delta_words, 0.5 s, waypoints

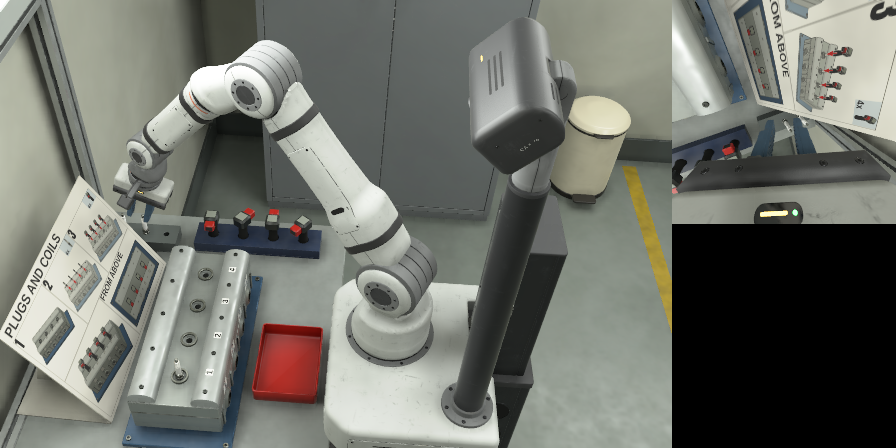R -394 1144 1147, -28 95 15, -94 -30 18, 26. Base. Camera 1341, 2 71 70, 100 -2 0

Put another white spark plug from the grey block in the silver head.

R left 25 down 70 away 96 tipnear 6 ccw 13 tipright 16 B500500500
